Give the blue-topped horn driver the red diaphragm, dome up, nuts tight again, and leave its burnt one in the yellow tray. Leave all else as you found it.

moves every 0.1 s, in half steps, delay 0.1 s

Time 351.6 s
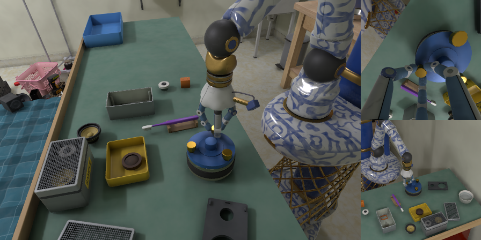C541 R520611372500600500407500462018t500483646i516506645m488512646e583509402

Ri476499488m514480488
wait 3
R500498500t500511495i483498492m511486492
R500496500500502500500t500503498i495500498m503496498
R500492500t500499500i501500500m499500500
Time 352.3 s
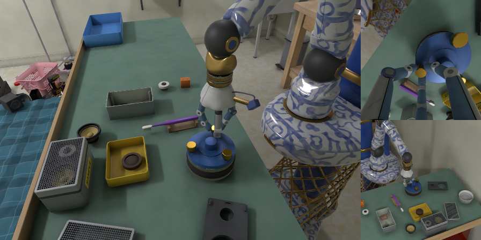C541 R520611372500600501410500456019t500483646i516507645m487511646e583509402

R500482500t500499500i501501500m499500500
R500462500t500499500i501501500m499500500
R502446500498500502500t500498500i502501500m499501500
R508436503495498509500t500493500i506504500m493503500
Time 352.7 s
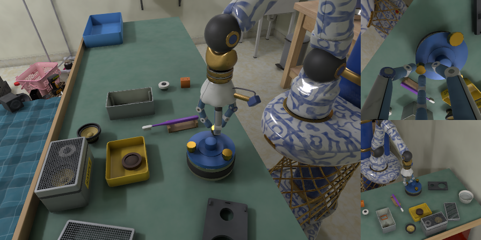C541 R520606372500600500410500456022t500481646i517508646m485512646e586508404

R511430506490500519500t500488500i510507500m488505500
R515438508487500526500t500483501i514510501m484507501
R515452510486500528500t500482501i516511501m482508501
R517462508486500530500t500481500i517511500m482509500
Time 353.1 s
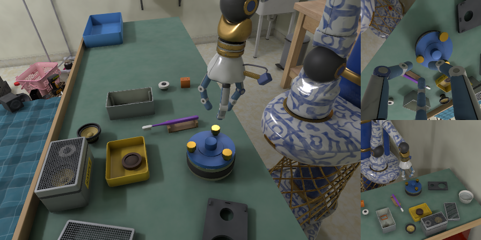C541 R522593373484598492412483457050t500466647i528516646m472517647e602505413

R517466508484500530500t500482500i517510500m483509500
R517470508484500530500t500482500i517510500m483509500
R515472508486500530500t500482500i517510500m483509500
R515474508486500530500t500482500i517510500m483509500
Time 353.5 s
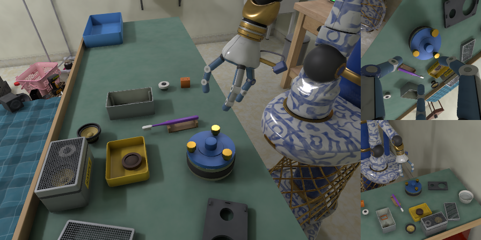C541 R525586374463591481418458460096t500443647i548528647m452528647e619506423

R517474508486500528500t500482500i516510500m484510499
R517474508486500528500t500484500i515509500m485509499
R515476508486500528500
R511482507489500523500
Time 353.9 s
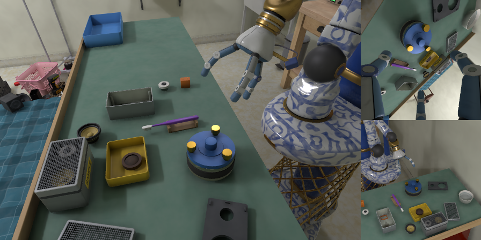C541 R528580376444578472430437466142t500421647i569540647m432539647e633511431

R507488505492500515500
hold
R500496500
R500500500500500500500
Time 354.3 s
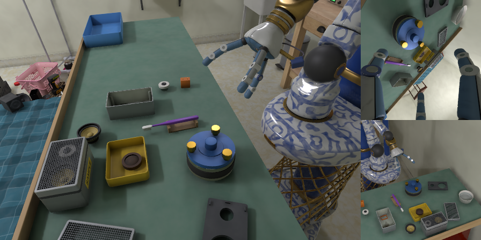C541 R529577376437571468436429469142t500418647i571541647m429541646e637514433

R500500500
hold
hold
hold
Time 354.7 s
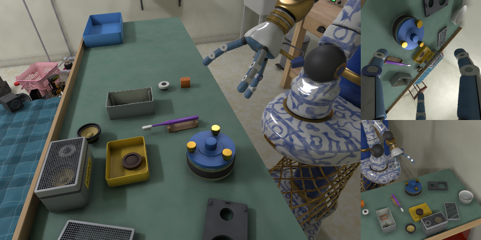C541 R529577376437571468436429469142t500418647i571541647m429541646e637514433

hold
hold
hold
hold
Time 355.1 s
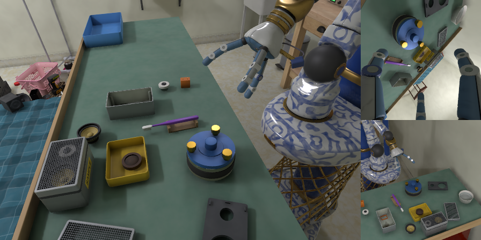C541 R529577376437571468436429469142t500418647i571541647m429541646e637514433

hold
hold
hold
hold
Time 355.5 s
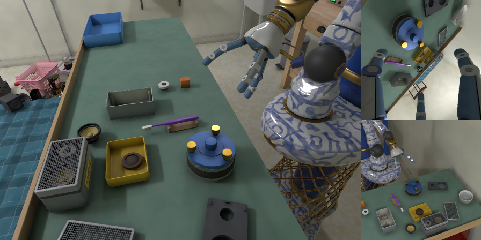C541 R529577376437571468436429469142t500418647i571541647m429541646e637514433

done
